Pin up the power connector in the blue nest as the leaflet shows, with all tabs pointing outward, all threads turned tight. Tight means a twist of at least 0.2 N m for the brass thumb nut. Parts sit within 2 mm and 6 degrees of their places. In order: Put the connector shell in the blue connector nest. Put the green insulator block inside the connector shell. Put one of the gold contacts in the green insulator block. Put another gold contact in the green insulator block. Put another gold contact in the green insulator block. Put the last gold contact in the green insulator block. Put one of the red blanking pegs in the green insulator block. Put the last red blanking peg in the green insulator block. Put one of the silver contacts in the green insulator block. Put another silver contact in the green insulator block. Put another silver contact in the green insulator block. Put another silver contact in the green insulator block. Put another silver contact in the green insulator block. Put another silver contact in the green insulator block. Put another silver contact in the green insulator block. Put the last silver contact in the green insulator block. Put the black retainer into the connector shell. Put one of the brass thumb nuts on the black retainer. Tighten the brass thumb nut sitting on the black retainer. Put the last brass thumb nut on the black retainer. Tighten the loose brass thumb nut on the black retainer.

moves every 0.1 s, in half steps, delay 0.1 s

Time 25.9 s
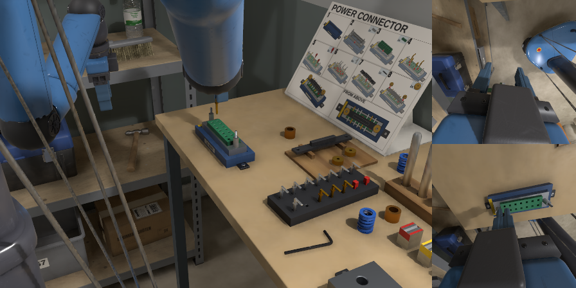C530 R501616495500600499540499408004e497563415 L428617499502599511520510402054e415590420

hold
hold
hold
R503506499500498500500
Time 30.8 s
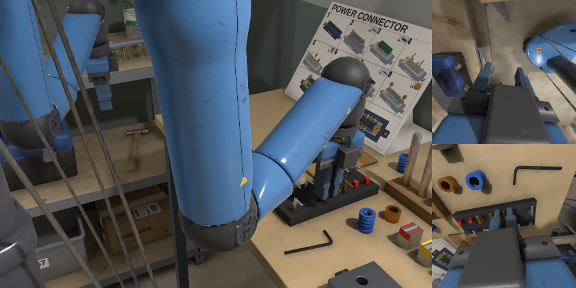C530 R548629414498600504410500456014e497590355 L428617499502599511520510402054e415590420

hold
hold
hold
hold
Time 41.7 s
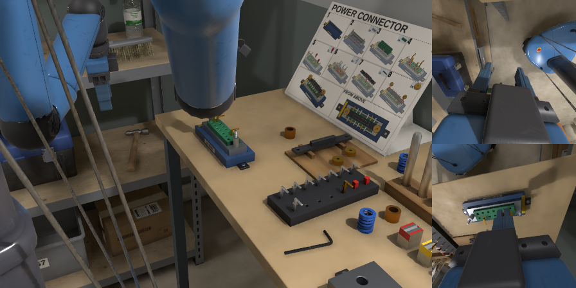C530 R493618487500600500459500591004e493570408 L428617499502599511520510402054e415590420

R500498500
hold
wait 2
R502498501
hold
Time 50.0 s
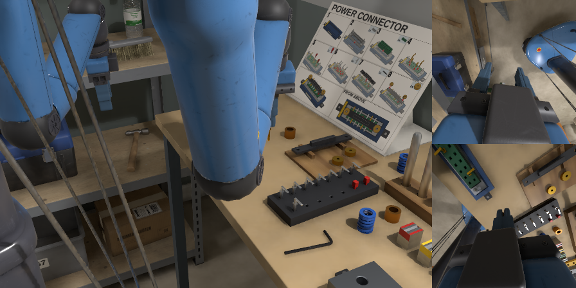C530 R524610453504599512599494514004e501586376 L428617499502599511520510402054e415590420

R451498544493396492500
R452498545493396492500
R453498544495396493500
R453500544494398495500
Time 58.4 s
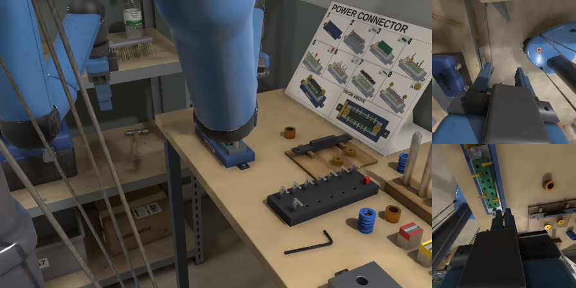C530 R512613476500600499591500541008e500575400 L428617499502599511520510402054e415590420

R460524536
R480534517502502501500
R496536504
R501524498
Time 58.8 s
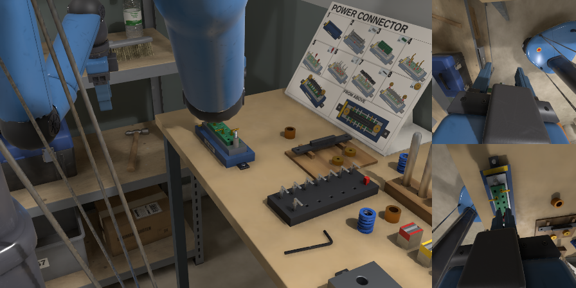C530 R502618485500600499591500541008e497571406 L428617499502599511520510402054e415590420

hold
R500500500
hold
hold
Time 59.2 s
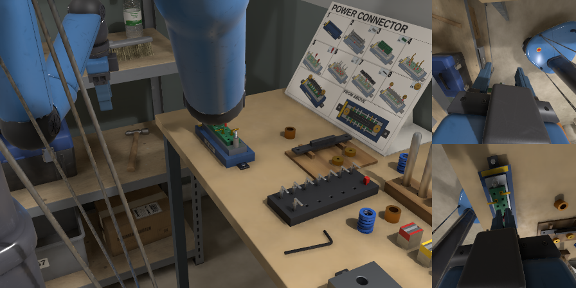C530 R502621485500600500591500541008e497572405 L428617499502599511520510402054e415590420

R501506503501498498500
R501512503
R501514503501500498500
R500516500
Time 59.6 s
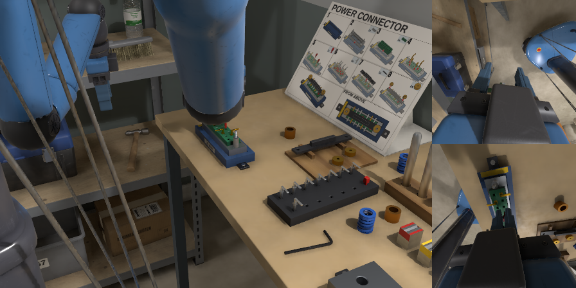C530 R502623485501600500591499541008e497572405 L428617499502599511520510402054e415590420

R500522500
R500524500
R500514500
R500504500
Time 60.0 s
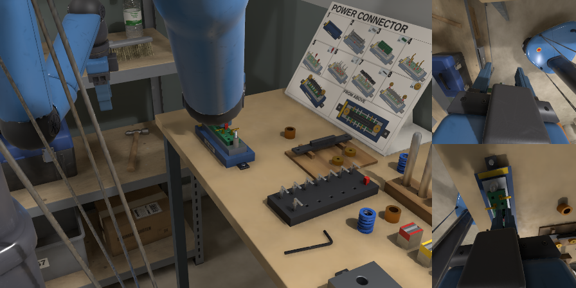C530 R502627485501600500591499541008e496572405 L428617499502599511520510402054e415590420

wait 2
R500502500500500500503
hold
R500492500
R500474500
R511458492
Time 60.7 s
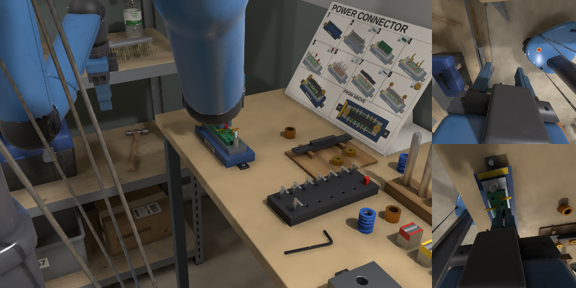C530 R502627485501600500591499541008e496572405 L428617499502599511520510402054e415590420

R527452478499500502500
R549462460499500502506
R570482446499498502500
R584496437
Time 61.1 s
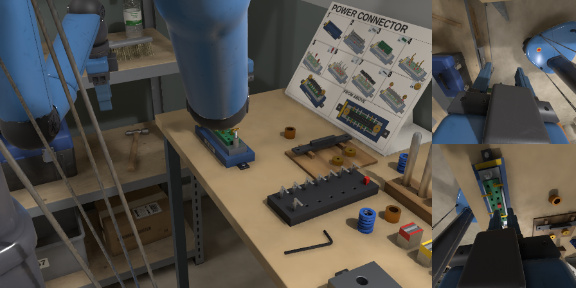C530 R508618481500600500591499541017e499574402 L428617499502599510520510402054e415590420

R589500435
R586500436
R584500435498498499500
R584500435
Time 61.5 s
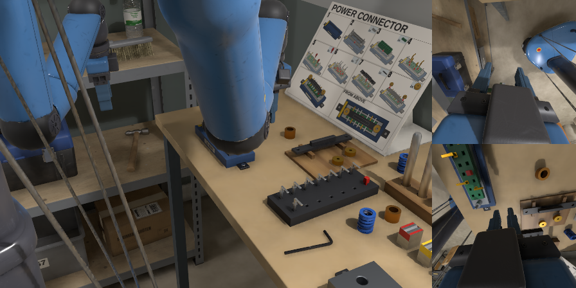C530 R527617467499600500591500542017e505579393 L428617499502599511520510402054e415590420

R586500436
R587500434500498500500
R587500434
R586500436
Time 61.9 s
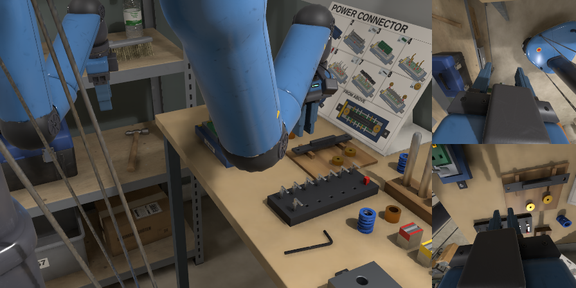C530 R547617453499600500590501543017e511582385 L428617499502599511520510402054e415590420

R585500438499498497500
R579506441
R569518448
R548534464
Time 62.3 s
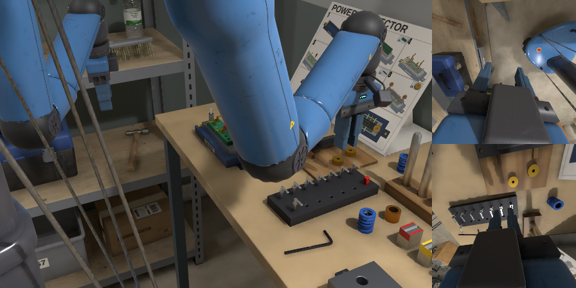C530 R565618439500600500590500544017e517582380 L428617499502599511520510402054e415590420

R522546482
R504540496
R498520499
hold
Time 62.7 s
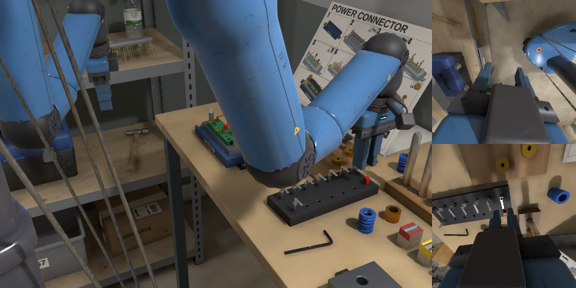C530 R572626434500600500590500544017e518583377 L428617499502599511520510402054e415590420

hold
hold
R503512499
R503524499499502502500
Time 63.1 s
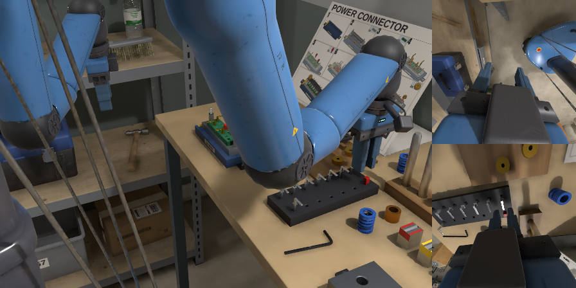C530 R572627434500600500590500544017e518583377 L428617499502599511520510402054e415590420

R501528498
R500524500500500500490
hold
R498502499
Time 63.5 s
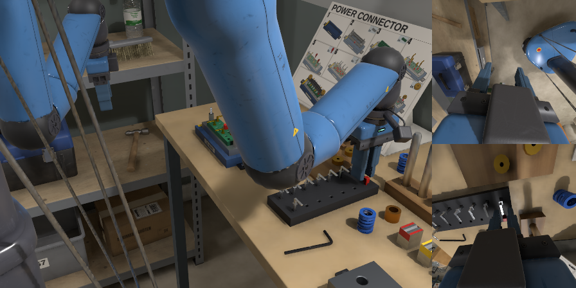C530 R572633434499600500590501544017e518583377 L428617499502599511520510402054e415590420

hold
hold
hold
R500498500
R500482500
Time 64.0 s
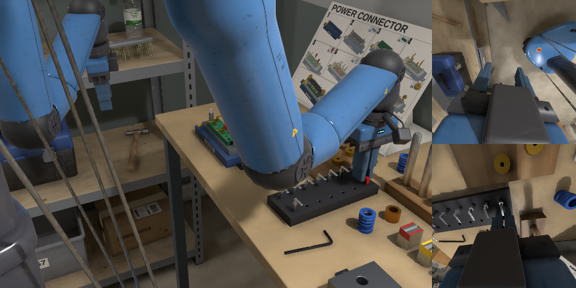C530 R572633434499600500590501544008e518583377 L428617499502599511520510402054e415590420

R500464500
R500444500
R495430502501498498500
R474430511504484496500
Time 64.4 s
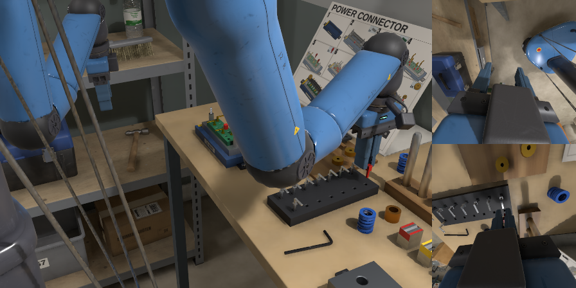C530 R572623434500600500590500544008e518582377 L428617499502599511520510402054e415590420

R447440525508468493500
R426466534505454494500
R414488542503446495500
R409500543502444496500
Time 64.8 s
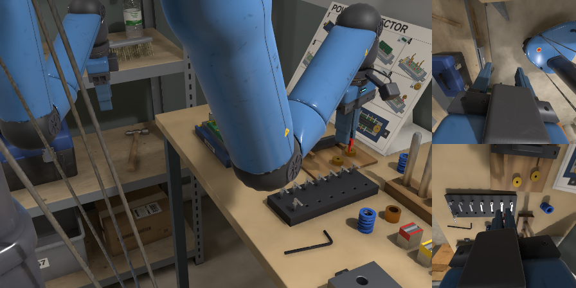C530 R560613440504600505575494566008e514584377 L428617499502599511520510402054e415590420

R409500546501444498500
R412500545500444500500
R412500545498444499500
R410500544498444499500
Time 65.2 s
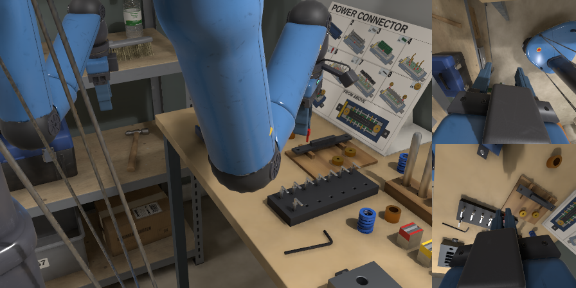C530 R540613450503600507540493592008e507585378 L428617499502599511520510402054e415590420

R410500544498444499500
R412500545498444499500
R412500545497446501500
R412498545496446500500
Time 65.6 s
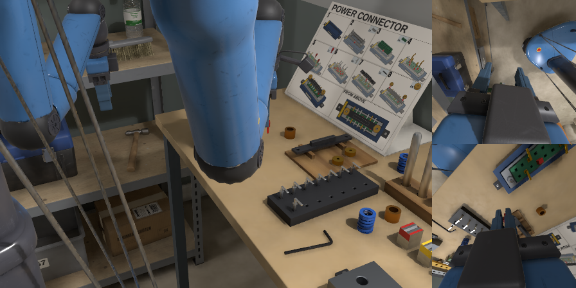C530 R520613459502600506497494600008e502584383 L428617499502599511520510402054e415590420

R417502543495448502500
R435512535495458502500
R457524523493472501500
R478534512495486502500
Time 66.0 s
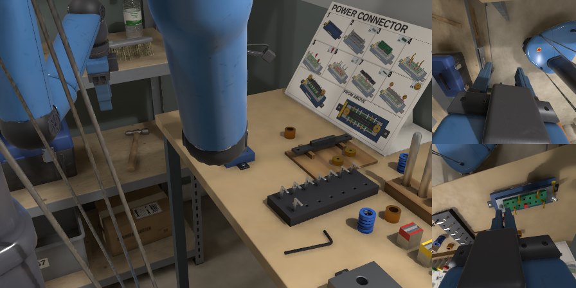C530 R503615467501600501463499593008e497581390 L428617499502599511520510402054e415590420

R494536504
R500524500502500501500
hold
hold
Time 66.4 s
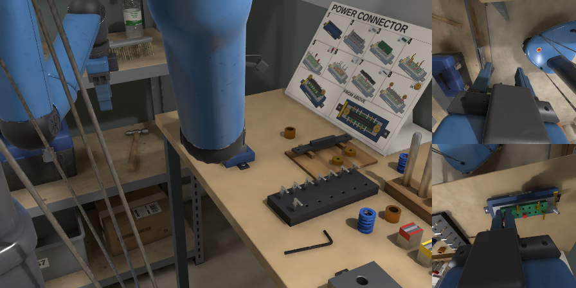C530 R502621469500600500459500591008e496581391 L428617499502599511520510402054e415590420

hold
R500506500
R497512501500498500500
R498514499
R500516500
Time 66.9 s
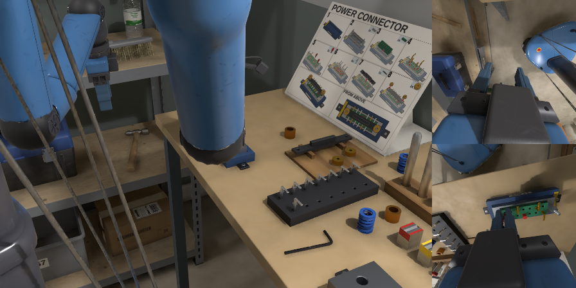C530 R501623469500600500459500591008e496581391 L428617499502599511520510402054e415590420

R501520498
R501524498
R500516500500502500500
hold
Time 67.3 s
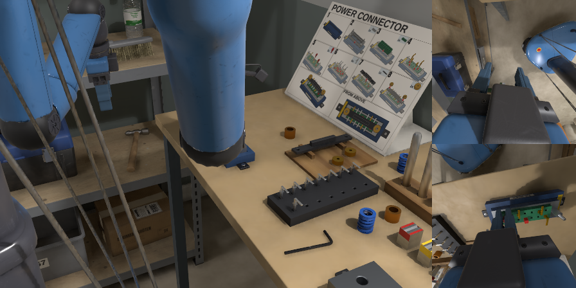C530 R501627469500600500458500591008e496581390 L428617499502599511520510402054e415590420

hold
R499502497500500500503
hold
R500498500
R500482500
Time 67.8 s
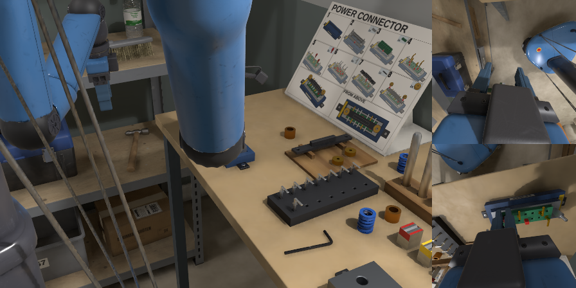C530 R501627469500600500459500591008e496581390 L428617499502599511520510402054e415590420

R501464498500504500500
R505456489500526500500
R511458479500552500500
R516472468500578500500
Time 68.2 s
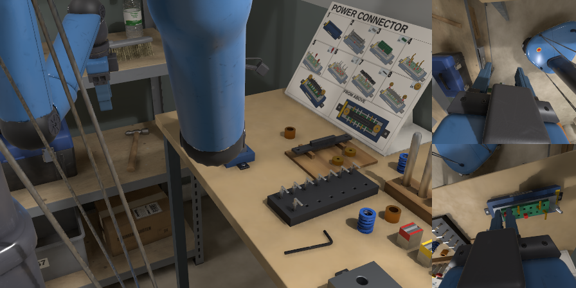C530 R502621468500600500467500594011e496581390 L428617499502599510520510402054e415590420

R522488462500594500503
R523496460502600501500
R521500459504602502500
R519500458504602502500
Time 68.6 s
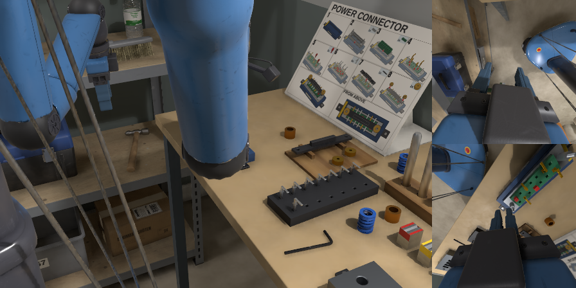C530 R506617460500600501533499594011e497584384 L428617499502599511520510402054e415590420

R521500459505602503500
R521500459505602503500
R522500457504602504500
R523500460504600506500
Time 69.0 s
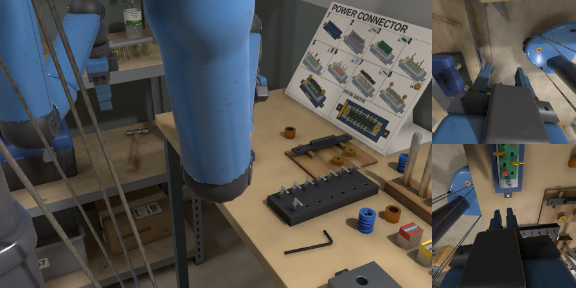C530 R511617451501600505590497543014e497587374 L428617499502599510520510402054e415590420

R523500460502602505500
R521500459502602505500
R521500459504602506500
R521500459504602506500
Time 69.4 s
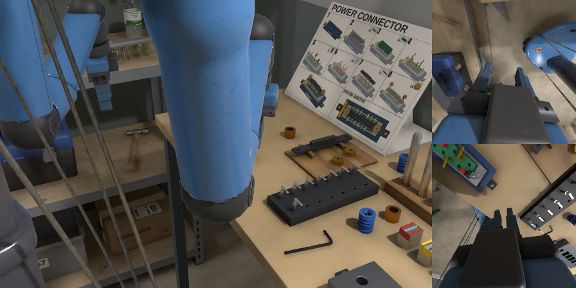C530 R516617442502600507594501467014e497589366 L428617499502599511520510402054e415590420

R521500459504600506500
R521500459504600506500
R522500462503602508500
R523500460503602508500
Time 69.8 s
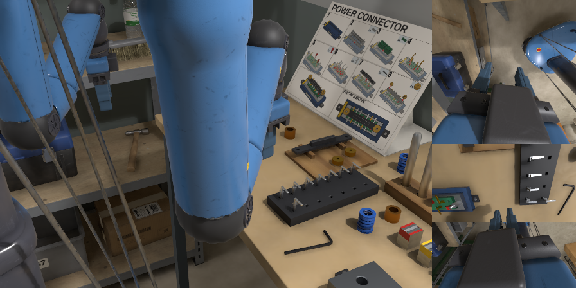C530 R521617433503600509544507411014e495590358 L428617499502599511520510402054e415590420

R521500459503602508500
R521500459504602506500
R521502459504602506500
R522504462503600508500
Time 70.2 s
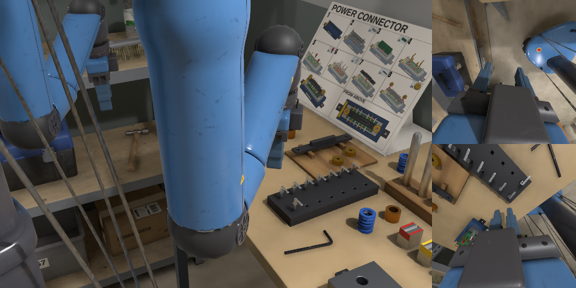C530 R526617424503600509467509406014e493590352 L428617499502599510520510402054e415590420

R521510463499596511500
R515526474495572513500
R511540488494544512500
R505528498496520507500
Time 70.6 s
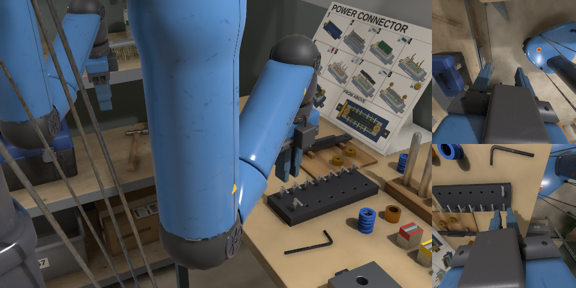C530 R530620416501600506415504448014e492590348 L428617499502599511520510402054e415590420

R500510500499506502500
R498500499
hold
R500500500
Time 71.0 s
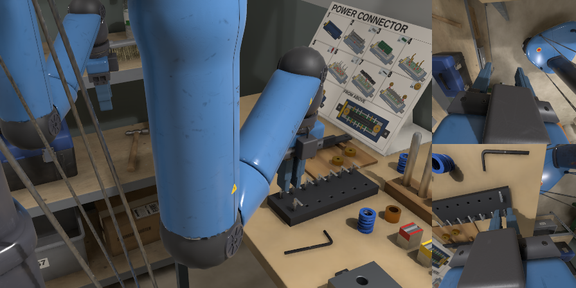C530 R531624416498600505410500456014e492590349 L428617499502599511520510402054e415590420

R500510500
R501520498
R501524498
R502520501502498501492
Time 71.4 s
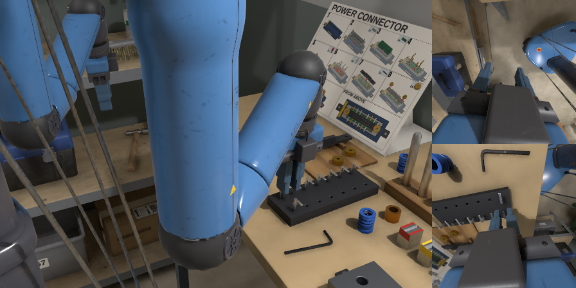C530 R531626416498600504410500456014e491590348 L428617499502599511520510402054e415590420

R500512500
R500504500500500500500
hold
hold
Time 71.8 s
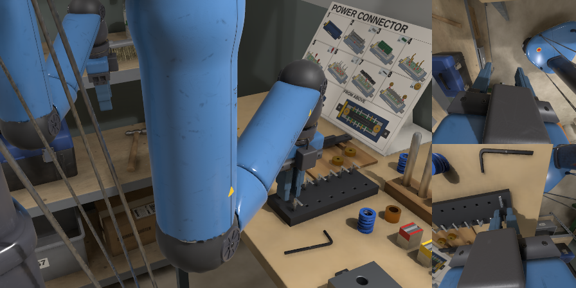C530 R531630416497600505411500455014e491590347 L428617499502599511520510402054e415590420

hold
R500498500500500500497
hold
R500496500
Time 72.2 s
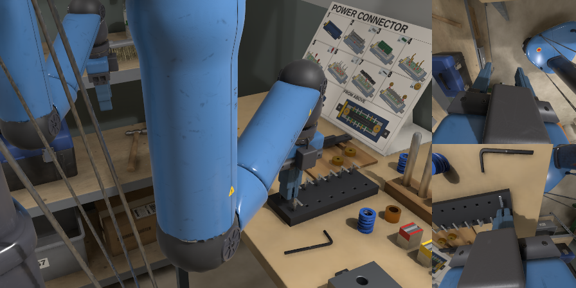C530 R531629416498600505411500455003e491590347 L428617499502599511520510402054e415590420

R500484500500500500509
R501466498
R499446497505500494500
R496432498511498488500
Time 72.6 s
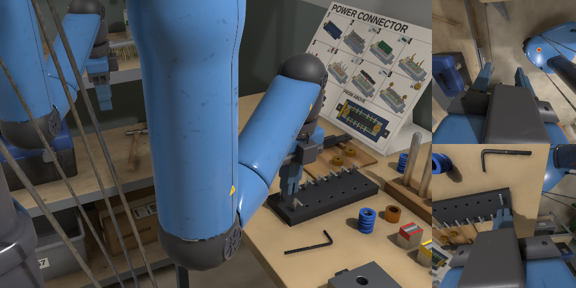C530 R531626416498600505411500455003e491590348 L428617499502599511520510402054e415590420

R489430517515486483500
R481438542515470483500
R475462571508456488500
R473488589499448493500
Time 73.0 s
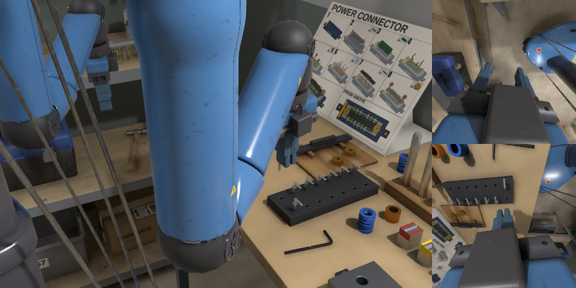C530 R529611420508598516417515446004e491590348 L428617499502599511520510403054e415590420

R472500596496446496500
R470500595496444496500
R470500595495444497500
R468500594493444496500
